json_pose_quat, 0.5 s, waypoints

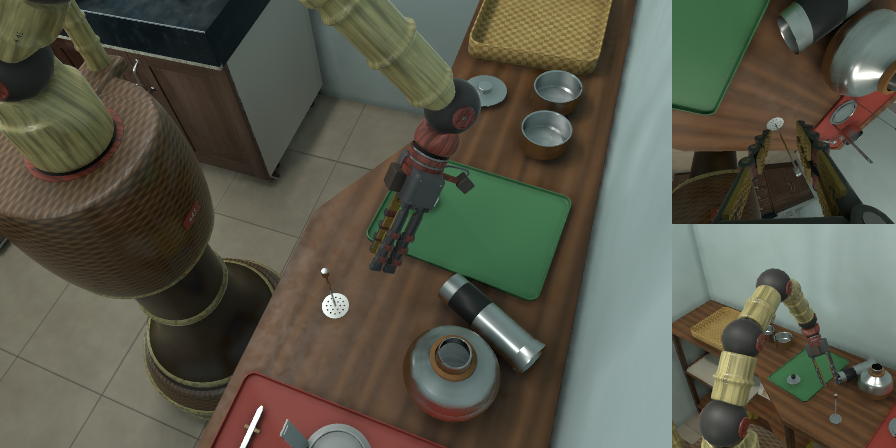R 608 -9 127, -28 -53 -80, 48 -80 36, 40. Base. Camera 766 -427 930, -27 47 -84, 94 31 -13
{"arm": {"position": [0.608, -0.009, 0.127], "rotation": [0.237, 0.927, 0.206, -0.206], "gripper": 0.040}, "base": [0.000, 0.000, 0.000]}

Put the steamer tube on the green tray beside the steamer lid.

{"arm": {"position": [0.638, 0.001, 0.129], "rotation": [0.216, 0.973, 0.081, -0.034], "gripper": 0.044}}
